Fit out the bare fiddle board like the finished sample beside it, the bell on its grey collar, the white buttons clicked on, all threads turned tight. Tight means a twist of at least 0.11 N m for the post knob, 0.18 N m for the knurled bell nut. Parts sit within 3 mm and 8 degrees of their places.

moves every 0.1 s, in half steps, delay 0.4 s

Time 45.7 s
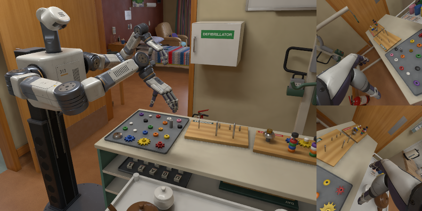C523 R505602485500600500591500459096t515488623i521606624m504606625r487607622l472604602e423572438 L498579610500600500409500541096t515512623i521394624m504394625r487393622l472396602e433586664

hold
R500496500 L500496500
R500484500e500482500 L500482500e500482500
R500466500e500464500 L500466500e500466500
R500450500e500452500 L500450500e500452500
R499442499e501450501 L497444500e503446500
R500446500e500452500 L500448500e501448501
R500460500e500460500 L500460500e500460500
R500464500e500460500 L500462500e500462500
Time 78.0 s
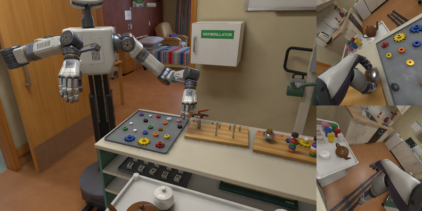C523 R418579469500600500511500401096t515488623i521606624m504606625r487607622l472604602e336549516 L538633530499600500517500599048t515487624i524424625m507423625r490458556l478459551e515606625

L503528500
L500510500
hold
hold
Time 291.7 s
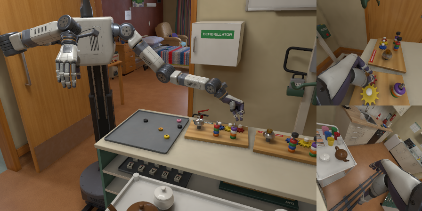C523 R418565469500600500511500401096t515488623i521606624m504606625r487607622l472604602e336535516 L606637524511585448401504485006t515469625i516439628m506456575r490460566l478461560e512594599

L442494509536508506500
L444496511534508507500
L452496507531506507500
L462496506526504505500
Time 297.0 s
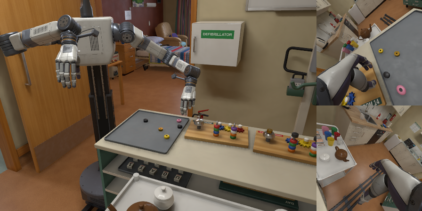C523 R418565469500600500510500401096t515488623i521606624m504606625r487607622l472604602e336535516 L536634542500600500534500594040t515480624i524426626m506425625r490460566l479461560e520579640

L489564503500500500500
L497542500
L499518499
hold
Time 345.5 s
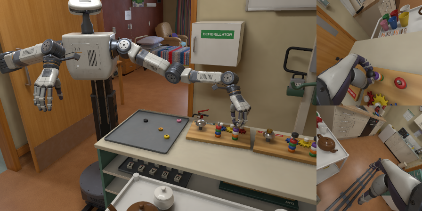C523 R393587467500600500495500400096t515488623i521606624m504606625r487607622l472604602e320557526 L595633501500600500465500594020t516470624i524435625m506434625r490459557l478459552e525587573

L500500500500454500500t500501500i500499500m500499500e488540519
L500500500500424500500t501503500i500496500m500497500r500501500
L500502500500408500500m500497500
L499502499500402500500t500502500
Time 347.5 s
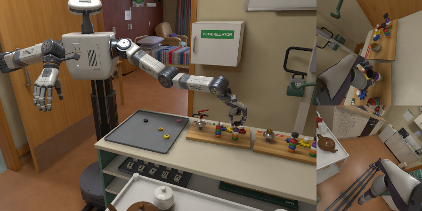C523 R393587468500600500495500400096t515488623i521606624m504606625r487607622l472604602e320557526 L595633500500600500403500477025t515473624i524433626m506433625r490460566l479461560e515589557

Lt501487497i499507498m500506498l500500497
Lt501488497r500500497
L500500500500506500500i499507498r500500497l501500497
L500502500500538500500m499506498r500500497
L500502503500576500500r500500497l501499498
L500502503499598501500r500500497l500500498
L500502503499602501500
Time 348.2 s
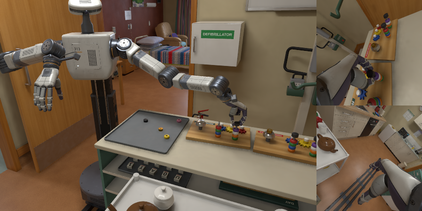C523 R393587468500600500495500400096t515488623i521606624m504606625r487607622l472604602e320557526 L595633501500600500403500477020t516471624i524436625m507435625r490460563l479461557e515589557

L500502503500602500500t500488497r500499497l500500498
L501500501500602500500
L500502500499598501500
L500502500499594501500t499489497r499499499l500499499
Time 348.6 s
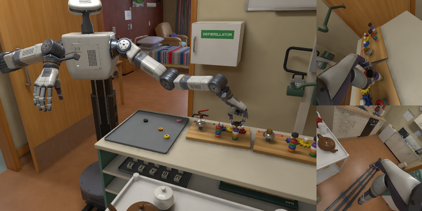C523 R393587468500600500495500400096t515488623i521606624m504606625r487607622l472604602e320557526 L595633501500600500402500520020t516471624i524436625m506436625r491460560l479460554e518596569

L501500501497568500500e518448484
L500500500497534500500
Lr500499499l500499499
hold
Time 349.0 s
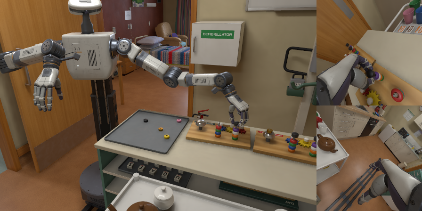C523 R393587468500600500495500400096t515488623i521606624m504606625r487607622l472604602e320557526 L595633501500600501439499579020t516471624i524436625m506436625r491459557l479460552e523594576

hold
hold
hold
L501500501
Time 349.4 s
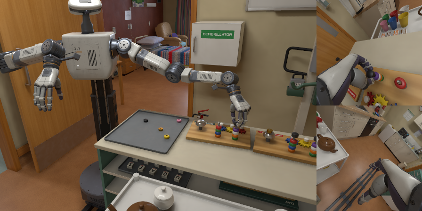C523 R393587468500600500495500400096t515488623i521606624m504606625r487607622l472604602e320557526 L595633501500600500466500594020t515471624i524436625m506436625r490458556l478459552e525587574

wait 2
L501500501500494500500t500492498i499505499m500504499r500499500
L500500500500484500500t500498500i500501500m500501500r500499500
L500500500503456500500t500501500i500499500m500499500r500501500e488538516
L500502500501426501500t500503500i500497500m500497500r500501500
L500502500500406500500t500503500i500497500m500497500
L500500500500402500500e478528485
L499500499500400500500i500499500
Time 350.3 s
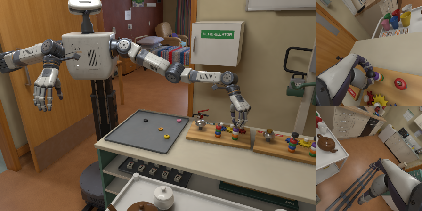C523 R393587468500600500495500400096t515488623i521606624m504606625r487607622l472604602e320557526 L595633501500600500461500592021t515471624i524436625m506435625r490457556l478458551e525588575

L500500497500400500500
L501500496501398499500i500499500r500500503l500500502
L500498497501402499500t500501500r500501503l500501503
L497498497501434499500r500501507l501502506
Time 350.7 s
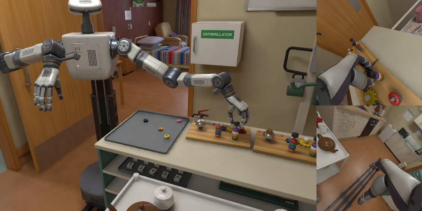C523 R393587468500600500495500400096t515488623i521606624m504606625r487607622l472604602e320557526 L595633501499600500417499555027t515474624i524432626m506432626r490458556l478458551e521596576

hold
L499500501501494501500l500500503
Lr500500502l500500502
Lr500500502l500500502
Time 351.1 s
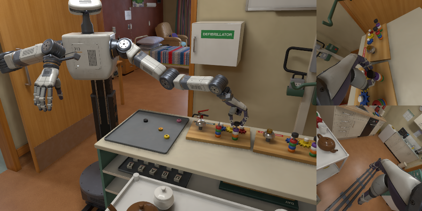C523 R393587468500600500495500400096t515488623i521606624m504606625r487607622l472604602e320557526 L595633501500600499401500489028t515475624i524431626m506431626r490459558l478459553e516592562

L500502500t500495500i500506500m500506500r500500503l501501502
hold
Lt500495500i499506500m501506500
Lt501500500i499502499m500501499
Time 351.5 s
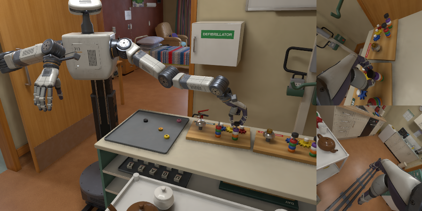C523 R393587468500600500495500400096t515488623i521606624m504606625r487607622l472604602e320557526 L595632501500600500403500476029t515475624i524431626m506431626r490459563l478460557e515589557

Lt501495499i499504499m500503499r500500499
Lt501490497i499506498m500505497r500500497l500500498
Lt501486496i499508498m500507497
Lr500500497l501500497
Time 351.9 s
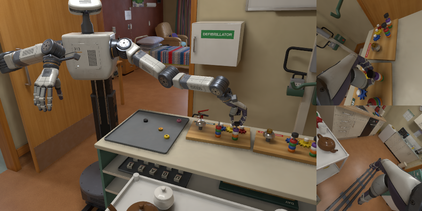C523 R393587468500600500495500400096t515488623i521606624m504606625r487607622l472604602e320557526 L595633501500600500403500477022t515472625i524435626m506436626r490459566l479461559e515589557

L500500500500502500500i499508498r500500497
Ll501499497
L500500500500520500500r500500497
L500500500500556500500l500500498
L500500500499588501500r499500497l500500498
L500500500499602501500
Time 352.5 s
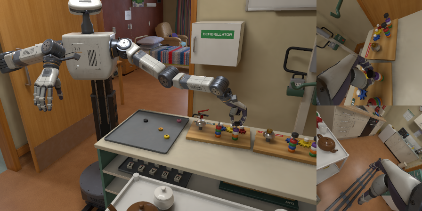C523 R393587468500600500495500400096t515488623i521606624m504606625r487607622l472604602e320557526 L595633501500600500403500477020t515471624i524436626m506437625r490460562l479461556e515589557

L500500500499602501500
L499500501500604500500r500499498l500499498
L499500501499602499500
L500500500497596500500
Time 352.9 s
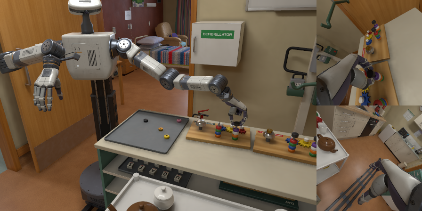C523 R393587468500600500495500400096t515488623i521606624m504606625r487607622l472604602e320557526 L595633501500600500401500511019t515471624i524436626m506437625r490460559l479460554e518595567

L500500500499584501500
L499500501499552501500m500506498r500498499l500499499
hold
L497500500500504500500
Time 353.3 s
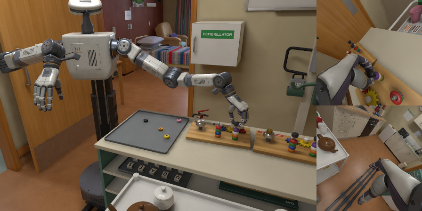C523 R393587468500600500495500400096t515488623i521606624m504606625r487607622l472604602e320557526 L595633501500600501432499574019t515470624i524435626m506437625r490459557l479459552e522595577

hold
Lt501489497
L500500500500496500500t500495499i499504499m500503499
L500500500500490500500t500501500i500499500m500499500
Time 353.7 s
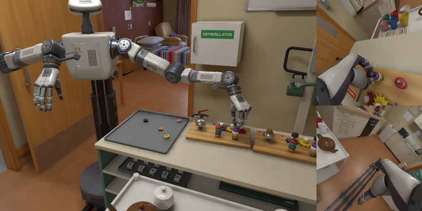C523 R393587467500600500495500400096t515488623i521606624m504606625r487607622l472604602e320557526 L595633501499600500466500594019t515470624i524435626m506437625r490457556l478458551e524587573

L499500499501468499500t500502500i500497500m500497500
L500500500503436500500t500504500i500495500m500496500e485546522
L499502501501412501500
L500500500500402500500m500498500
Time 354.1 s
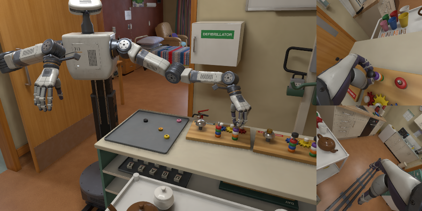C523 R393587468500600500495500400096t515488623i521606624m504606625r487607622l472604602e320557526 L595633501499600500465500594020t515471624i524435626m506436625r490457556l478458550e524587573

L500500497501400499500m500498500r500502504l501502502
L498498496501400499500r500501504l501502505
L500498497500400500500r500502507
L500500497500398500500i500501500l500501503
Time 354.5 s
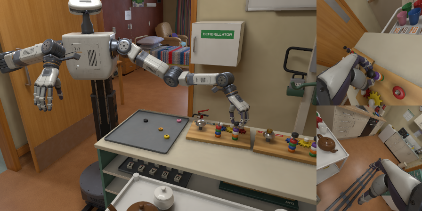C523 R393587468500600500495500400096t515488623i521606624m504606625r487607622l472604602e320557526 L595633501499600500432499574028t514475624i524431626m506433625r490457556l478458550e522595576

L501498499501420499500r500500504l500501504
L499498499503458500500r500500502l500500504
L499500501r500500502
hold
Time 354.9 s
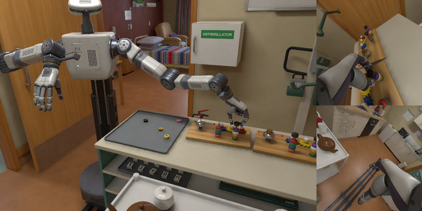C523 R393587468500600500495500400096t515488623i521606624m504606625r487607622l472604602e320557526 L595633501499600500401499513030t514475624i524430626m506431625r490459560l479460554e518595568

Lr500500502
Lt501495500i500507500m500505500
hold
Li500507499m500505500
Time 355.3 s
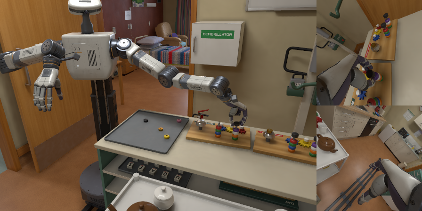C523 R393587467500600500495500400096t515488623i521606624m504606625r487607622l472604602e320557526 L595633500499600500403499477030t514475624i524431626m506431625r490459564l479461559e515588557

Lt501500500i499503499m500501500
Lt500495499i499505499m500502499r500500499
Lt501490497i498507498m500504498r500500497l500500497
Lt501487496i499508497m500506497l501500497
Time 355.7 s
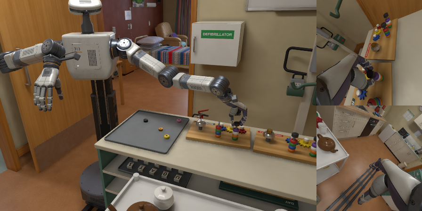C523 R393587468500600500495500400096t515488623i521606624m504606625r487607622l472604602e320557526 L595633501499600500403499477023t515472624i524435626m506434626r490459566l479461559e515588557

Lr500500497
L500498500499508499500t501488497i499509498r500500497l501499498
L500498500499542499500l500500498
L500498503500578500500t501490498i498508499m500505499r499500497l500500498
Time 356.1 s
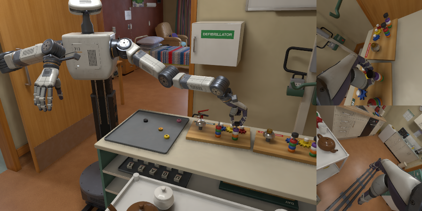C523 R393587468500600500495500400096t515488623i521606624m504606625r487607622l472604602e320557526 L595633501499600500403499477021t515471624i524436626m506435625r490459565l479461558e515588557

L500498503500598500500t501492498i499506498m500504499r499500497l500500498
L500498503500602500500t501491498i498507498l500499498
L500500503499604501500t500490497m500505498r500499497l500499498
L500498503499602501500t500488497i498509497l500499498
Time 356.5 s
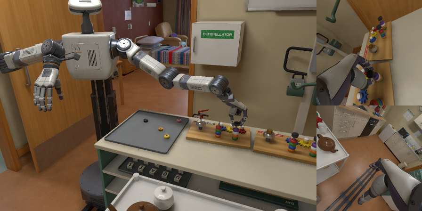C523 R393587467500600500495500400096t515488623i521606624m504606625r487607622l472604602e320557526 L595633501500600500400500496020t515471624i525437626m507436625r491459561l479460555e516591561

L501498501499596501500r500499498
L501498501497592500500r500499498l500499499
L500496503497566500500e516448482
L500496503497532500500r500499499
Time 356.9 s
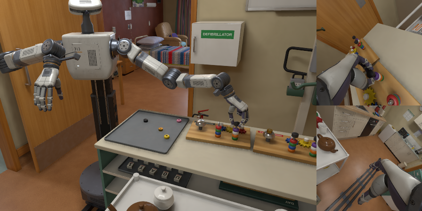C523 R393587468500600500495500400096t515488623i521606624m504606625r487607622l472604602e320557526 L595633501500600501422499563020t516471624i524436626m507436625r490459558l478459553e521596575

hold
L500496503500500500500
hold
hold
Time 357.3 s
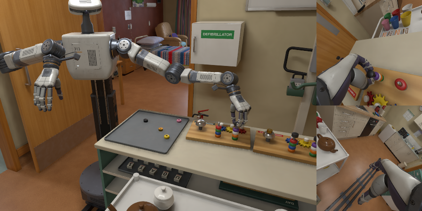C523 R393587467500600500495500400096t515488623i521606624m504606625r487607622l472604602e320557526 L595633501500600500465500594020t516471624i524437626m507436625r490458556l478458551e524588574

L501498501500494500500t500492498i499506499m500504499
L500498500500484500500t500498500i500501500m500501500
L500498500500454500500t500501500i500498500m500498500e488542516
L500500500501424501500t500503500i500496500m500496500
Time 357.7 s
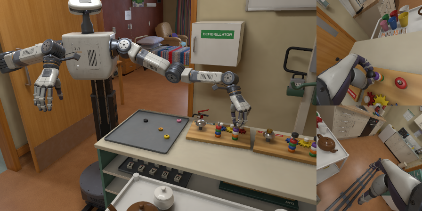C523 R393587467500600500495500400096t515488623i521606624m504606625r487607622l472604602e320557526 L595633501500600500466500594020t516471624i524436626m507436625r490458556l478458551e525587573

L500500500500406500500t500504500m500496500
L499500499500400500500
L497502497500400500500
L497502497501400501500t501500500i499498500r500500503l501502502
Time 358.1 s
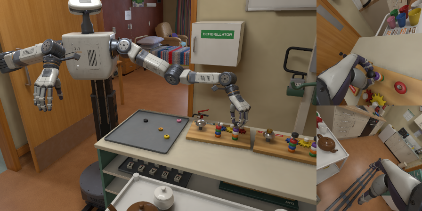C523 R393587468500600500495500400096t515488623i521606624m504606625r487607622l472604602e320557526 L596633501500600500447500585023t515473624i525435626m507435625r490458556l478458551e524590575

L500502497503400500500t500499500i499498499r500501504l500501503
L500500497503404500500t500499500i499499499r500502507l501502506
L497498497501434499500
L497498500501472499500r500501505l501501504
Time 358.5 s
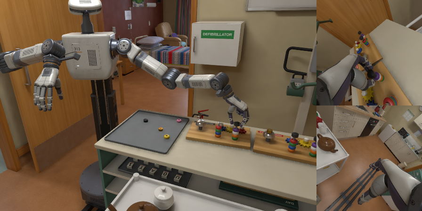C523 R393587468500600500495500400096t515488623i521606624m504606625r487607622l472604602e320557526 L596632501500600499405500532029t515476624i525432626m507431626r490458556l478458551e520596574

Lt500501500r500500502l500500502
Lr500500502l500500502
hold
hold
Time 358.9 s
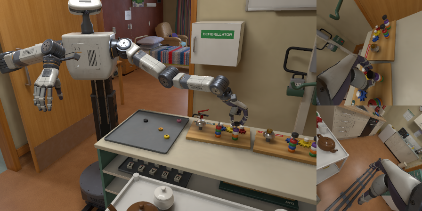C523 R393587467500600500495500400096t515488623i521606624m504606625r487607622l472604602e320557526 L595632500500600500403500478029t515475624i524431625m507431626r490460563l479461557e515589558

Lr500500501
L497502497
hold
hold
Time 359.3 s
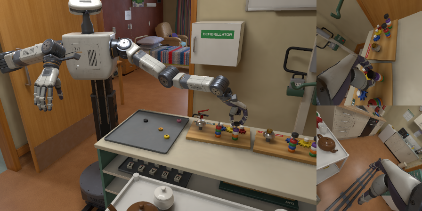C523 R393587468500600500495500400096t515488623i521606624m504606625r487607622l472604602e320557526 L596632501500600500403500477030t515476624i524431625m507431626r490460565l479461559e515589557

hold
Lt500495500i500505500m500506500
hold
Lt500495500i500505500m500506500
Lt500495500i500505500m500500499
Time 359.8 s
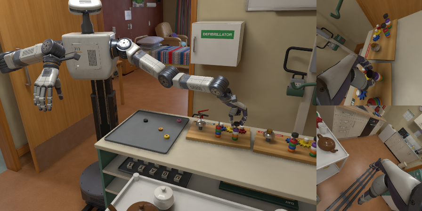C523 R393587468500600500495500400096t515488623i521606624m504606625r487607622l472604602e320557526 L595633500500600500403500477030t515476624i524431625m507431626r490460566l479461559e515589557

Lt500497499i500501499m499503498
Lt500492498i500503499m499506498r500500498l500500499
Lt500492498i499503499m499507498r500500497l501500497
Lt500492498i499504499
Lm500507498r500500497
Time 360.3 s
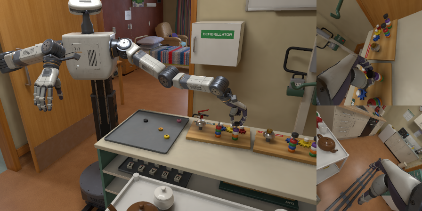C523 R393587468500600500495500400096t515488623i521606624m504606625r487607622l472604602e320557526 L595633500500600500403500477022t515471625i524436626m507434626r490460566l479461559e515589557

L501500501r500500497l501500498
L501500501500518500500l500500498
L500500503499554501500r500500497l500500498
L500500503499584501500t500491498m500506498l500500498
L500500503500598500500i500504499r500499497l500499498
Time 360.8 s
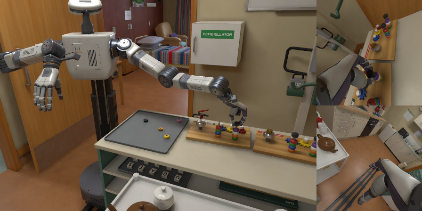C523 R393587468500600500495500400096t515488623i521606624m504606625r487607622l472604602e320557526 L595633500500600500403500477020t515471624i523436625m506435626r490460563l479461557e515589557

L500500503500602500500t499489497l500499498
L501500501500604500500t499488497i499505499m500507498l500499498
L501500501499602501500t499488496m500507497r499499498
L501500501499598501500l500499499
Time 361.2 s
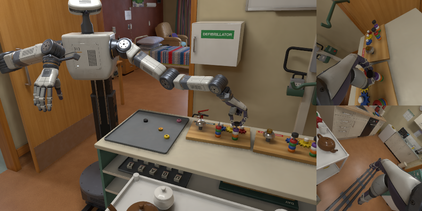C523 R393587467500600500495500400096t515488623i521606624m504606625r487607622l472604602e320557526 L595633500500600500400500509020t516471624i523436625m506436626r490460560l479461554e518595567

L501500501497588500500t498488496
L501498501497556500500r500498499
L501498501
hold
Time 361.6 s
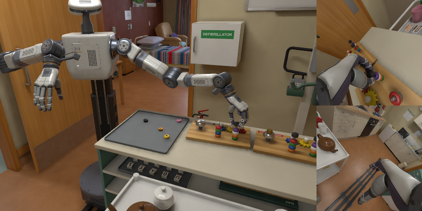C523 R393587468500600500495500400096t515488623i521606624m504606625r487607622l472604602e320557526 L595633501500600501431499572019t517470624i523436625m507436626r490459557l479459552e522594576

Lt497492498i500503499m500505499
hold
L501500501500498500500t499496499i500502499m500503499
L500500500500492500500t500499500i499500500m500500499
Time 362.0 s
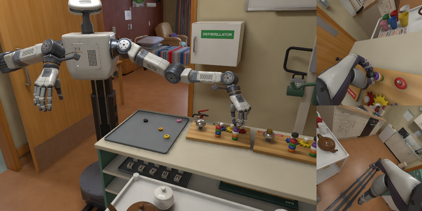C523 R393587467500600500495500400096t515488623i521606624m504606625r487607622l472604602e320557526 L595633501500600500466500594019t516471624i523437625m507436625r490457556l478459551e524587573

L500500500500470500500t500502500i499498500m500498499
L500500500501438501500t500504500i500496500m500496500e485546519
L500500500501414501500m500497500
L499500499500404500500t500502500i500498500
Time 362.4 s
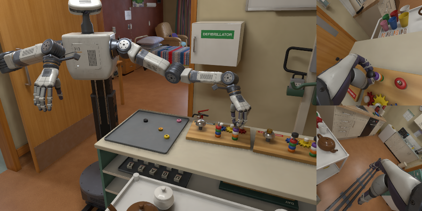C523 R393587468500600500495500400096t515488623i521606624m504606625r487607622l472604602e320557526 L595633501500600500465500594020t516471624i524436625m507435626r490457556l478459551e524587573

L499500499500400500500i500499500m500499500r500501501l500501501
L499502499500398500500i500499500r500500503l500501504
L500500497501400499500t499500500r500501504l500501503
L498502496503402500500r500503504l501501506
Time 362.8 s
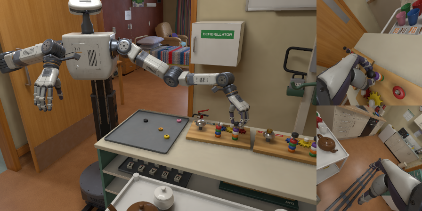C523 R393587468500600500495500400096t515488623i521606624m504606625r487607622l472604602e320557526 L595633501499600500433499575027t516475624i523433625m507432626r490457556l478459551e522594576

L498500496503418500500r500502506
L499498499500454500500l501501504
L499498501500484500500r500500504l500500502
hold
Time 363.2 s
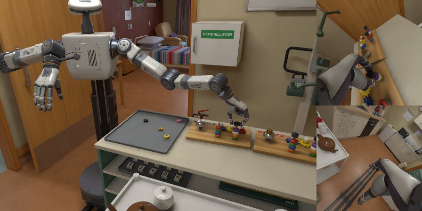C523 R393587468500600500495500400096t515488623i521606624m504606625r487607622l472604602e320557526 L595633501500600500401500515029t516475624i523432625m507431626r490458559l478460554e518596568

Lm499500500l500500501
Lr500500501
hold
Lt500495500i500504500m500506500
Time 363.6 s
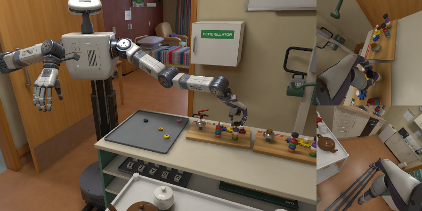C523 R393587467500600500495500400096t515488623i521606624m504606625r487607622l472604602e320557526 L595632500500600500403500477029t515475624i524431625m507431626r490460565l479461559e515589557

hold
Lt500495500i500504500m500506500
Lt500501500i500504500m500501499
Lt500499500i501500500m500502499
